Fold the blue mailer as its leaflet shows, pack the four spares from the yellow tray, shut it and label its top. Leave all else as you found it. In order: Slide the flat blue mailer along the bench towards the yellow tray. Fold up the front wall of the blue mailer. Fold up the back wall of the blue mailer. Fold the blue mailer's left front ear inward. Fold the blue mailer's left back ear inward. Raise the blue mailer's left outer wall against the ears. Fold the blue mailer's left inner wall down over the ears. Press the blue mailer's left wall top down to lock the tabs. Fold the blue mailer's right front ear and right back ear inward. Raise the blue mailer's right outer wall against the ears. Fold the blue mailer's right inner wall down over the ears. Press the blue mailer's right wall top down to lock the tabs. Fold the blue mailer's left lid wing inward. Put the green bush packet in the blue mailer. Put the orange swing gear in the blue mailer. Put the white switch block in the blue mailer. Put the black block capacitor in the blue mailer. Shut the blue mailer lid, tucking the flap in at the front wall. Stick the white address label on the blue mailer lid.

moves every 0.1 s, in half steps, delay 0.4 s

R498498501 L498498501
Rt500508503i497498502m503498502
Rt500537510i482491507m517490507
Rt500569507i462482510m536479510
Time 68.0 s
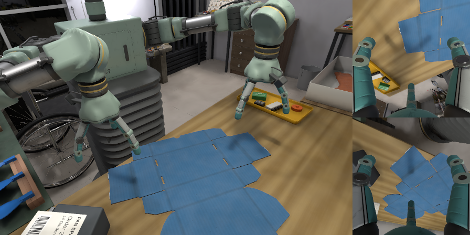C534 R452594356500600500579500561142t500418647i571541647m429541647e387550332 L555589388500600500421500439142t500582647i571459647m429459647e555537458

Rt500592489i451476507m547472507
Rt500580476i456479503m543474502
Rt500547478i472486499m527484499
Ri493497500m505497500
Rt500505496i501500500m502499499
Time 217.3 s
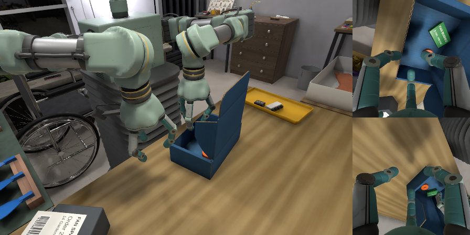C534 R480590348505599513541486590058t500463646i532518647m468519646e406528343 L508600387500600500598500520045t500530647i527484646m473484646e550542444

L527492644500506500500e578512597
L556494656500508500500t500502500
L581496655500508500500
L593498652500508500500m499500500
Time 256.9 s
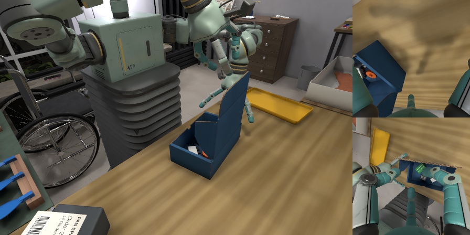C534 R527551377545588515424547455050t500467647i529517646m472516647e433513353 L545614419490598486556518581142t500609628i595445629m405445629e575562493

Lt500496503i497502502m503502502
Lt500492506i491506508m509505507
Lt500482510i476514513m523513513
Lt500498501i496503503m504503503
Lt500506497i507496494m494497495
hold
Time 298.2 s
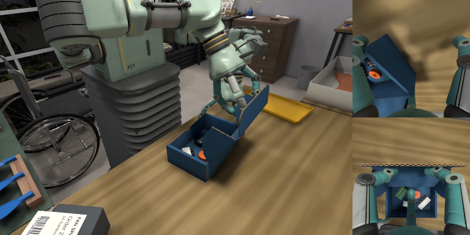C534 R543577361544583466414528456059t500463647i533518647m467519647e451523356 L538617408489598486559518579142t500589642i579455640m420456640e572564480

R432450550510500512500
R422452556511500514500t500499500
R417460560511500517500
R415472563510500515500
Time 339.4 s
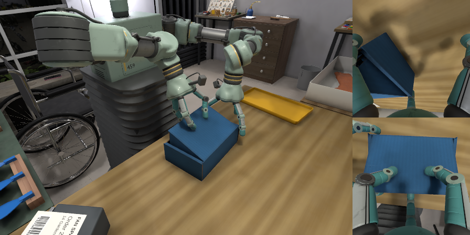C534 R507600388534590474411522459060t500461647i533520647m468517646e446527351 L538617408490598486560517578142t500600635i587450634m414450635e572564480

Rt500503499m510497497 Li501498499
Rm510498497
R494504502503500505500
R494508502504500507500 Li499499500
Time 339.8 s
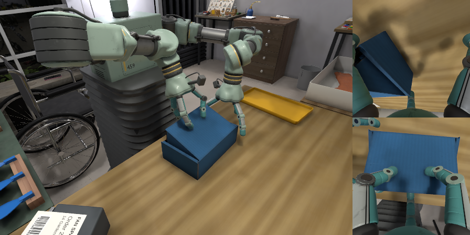C534 R507600388533591474411521459060t500461647i533520647m467517647e445527351 L538617408490598486560517578142t500600634i587450634m414450634e572564480

R493512504508500509500i491500498
R493512504509500511500i491500498m509498498 Li499500500
R493512504509502511500m508498499 Li499500500
R493514504508500509500i491500498m507499499 Li499500500
R495514503505500508500i492500498m505499499
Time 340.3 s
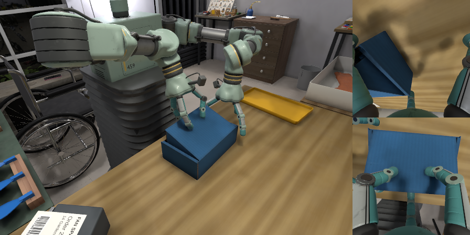C534 R507600388532592475411520459058t500463646i533520647m469518646e445528351 L538617408490598486560517578142t500600634i588449634m414450634e572564480

R495516503505500508500
R495518503t500500499i492499499m504499499
R493520504504500507500t500499500m503499499
R493522504504500507500m502499499
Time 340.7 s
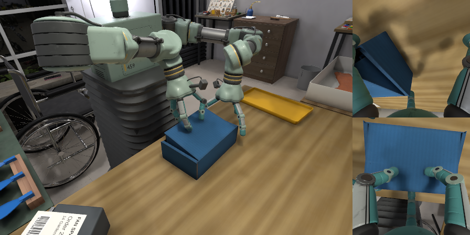C534 R506602389528594479410517460057t500463646i532520646m471518646e446530350 L538617408490598486560517578142t500600634i586450635m414450634e572564480

R495520503506500506500t500500501m501499499
R497518502m500499500 Li501498499
R496516500i495500499m499500500
R494516502502500503500i497500500m498501501 Li501498499
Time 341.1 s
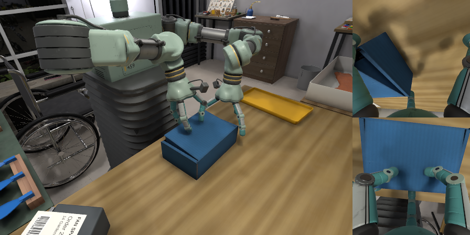C534 R506605389525595480410515460056t500462646i532519646m471518646e446531350 L538617408490598486560517578142t500600634i586451635m414450634e572564480

R496512500i499500500m497502501
R497510502i500501501m495503502 Li500499500
Ri501502501 Li500501500
Rt500499500
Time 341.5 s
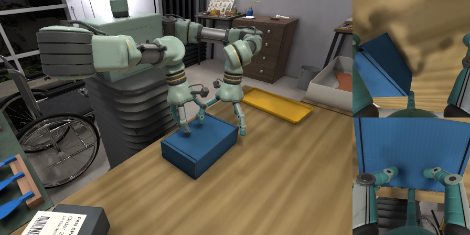C534 R505607390523596482409515460053t500462647i528518645m472516645e447533350 L538617408490598486560517578142t500600634i587450634m414450634e572564480

Ri502502502
R497508499504500502500i503502502
Ri504502502
Ri504503503
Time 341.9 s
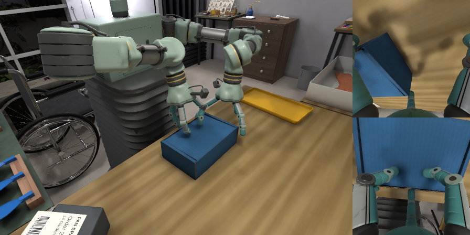C534 R505608390523596482409514460056t500463647i529518645m468519647e447533350 L538617408490598486560517578142t500600634i586450634m414450634e572564480

Ri505503503
R497502499t500505500i498499502m505497500 L503492505
R497484499t500512500i492495502m511493500 L513470520
R492462495503502501500t500512500i491495501 L526442531497506502500
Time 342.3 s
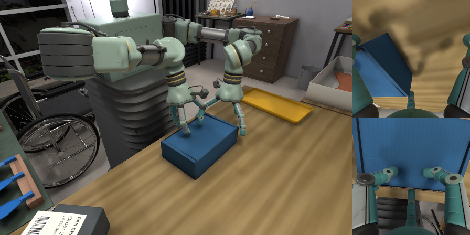C534 R505608390523596482409514460057t500462647i529518645m467519647e447533350 L538617408490598486560517578142t500600634i586450635m414450634e572564480

R475444483507508496500t500507500i495497500m505497499 L533408526487522513500
R451434464510516489500t500507498i491495496m510495496 L535388514479538523500
R421438443515524483500t500508497i491494496m511494496 L531380497472552530500
R402446424519530478500t500500501i500500501m499500500 L524394485472552530500
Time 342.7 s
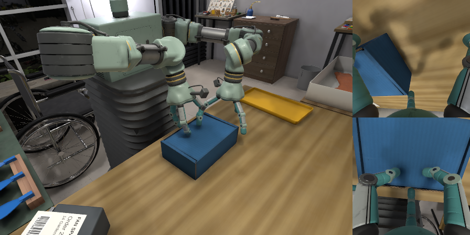C534 R505606389522596483409514461042t500471647i525514647m474515647e446532350 L540614410489598486560518578142t500600634i586451635m414450634e573562483

R392450415522534474500t500504499i496497499m504498499 L514428484478536521500
R388452412523536473500t500516493i481490490m518490490
R386454413522536474500t500501500i499500500m499501501
R386458413521534473500t500495503i506504504m494503504 L498494501498502501500
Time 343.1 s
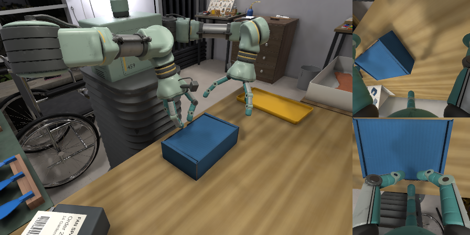C534 R493596380529595487407525475026t500478646i518510645m482510645e427530344 L545595410469592478574538556142t500600634i586451635m414450634e575556490

R386466413518530472500t500489505i513507506
R385478412513524473500
R384494410509516473500
R386510409505510473500
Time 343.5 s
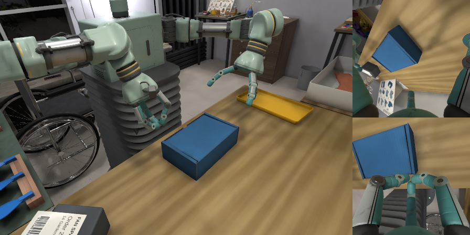C534 R476589366541591492409541497022t500480646i515509645m484509645e392537342 L546592409465591476575542551142t500600634i586451635m414450634e575556491

R386522409502506473500 L499500503
R386528409499502472500
R386530409499500472500e386550608
R387530408498500471500e408546598
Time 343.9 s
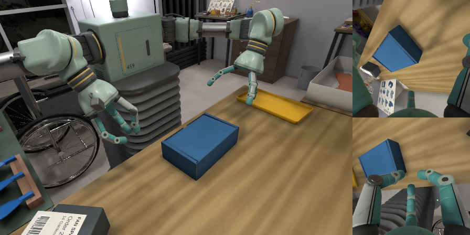C534 R460587354553585492416553507030t500477647i520511646m480511647e360548353 L546592409465590476575543550142t500600634i586451635m414450634e575556491

R388528410498500471500e430540584
R388530410496500472500e448536571
R388530410496500472500e461532558
R388530410496500472500e479534537
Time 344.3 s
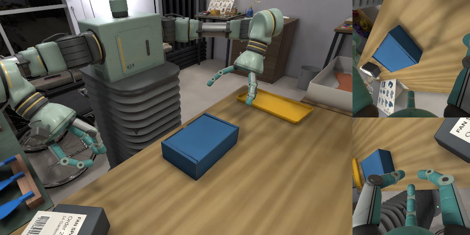C534 R442592339565575492425566507030t500477647i520511646m480511647e339557370 L545592409465591476575542551142t500600634i586451635m414450634e575556491

R388530410496500472500
R392530412496500472500
R403526422497500476500
R422520436497500481500
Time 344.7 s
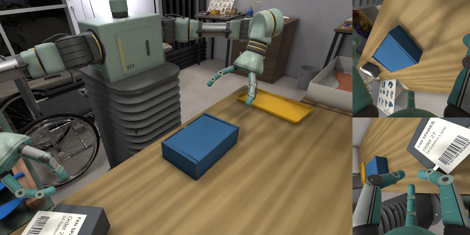C534 R424597324576564491436577507030t500477647i520511646m480511647e331563381 L546592409465591476575542551142t500600634i586451635m414450634e575556491

R451510460497500488500
hold
hold
hold
